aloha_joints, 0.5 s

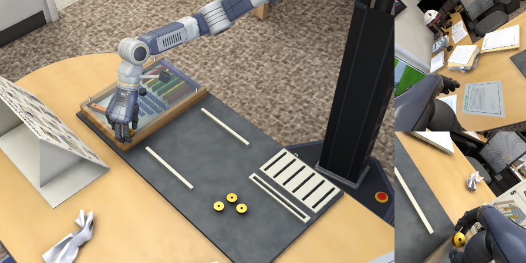R joints 72 48 -61 70 60 -65 -34, 524 -455 70, -1 -1 -100, 97 23 -1, 34, tips 15 22 124, 24 71 126, 6 72 125, -10 40 66, -21 40 59. L joints 74 82 -32 115 83 -115 29, 371 334 413, 0 0 -100, -100 0 0, 96, tips 15 12 123, 21 -106 124, 4 -106 125, -13 -107 122, -28 -104 102. Torso joints 555. Base. Camera 1179 297 1189, -52 -40 -76, -58 82 -4
[1.288, 1.425, -0.563, 2.010, 1.450, -2.013, 0.501, 1.00, 0.015, 0.012, 0.123, 0.021, -0.106, 0.124, 0.004, -0.106, 0.125, -0.013, -0.107, 0.122, -0.028, -0.104, 0.102, 1.261, 0.841, -1.067, 1.215, 1.046, -1.129, -0.588, 0.36, 0.015, 0.022, 0.124, 0.024, 0.071, 0.126, 0.006, 0.072, 0.125, -0.010, 0.040, 0.066, -0.021, 0.040, 0.059, 0.555, 0.000, 0.000, 0.000]

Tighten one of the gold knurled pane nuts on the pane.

[1.289, 1.426, -0.561, 2.011, 1.452, -2.014, 0.502, 1.00, 0.015, 0.012, 0.123, 0.021, -0.106, 0.124, 0.004, -0.106, 0.125, -0.013, -0.107, 0.122, -0.028, -0.104, 0.102, 0.963, 1.111, -0.972, 0.574, 1.483, -1.524, -1.678, 0.20, 0.015, 0.029, 0.124, 0.024, 0.061, 0.126, 0.006, 0.063, 0.125, -0.010, 0.040, 0.066, -0.021, 0.039, 0.060, 0.555, 0.000, 0.000, 0.000]
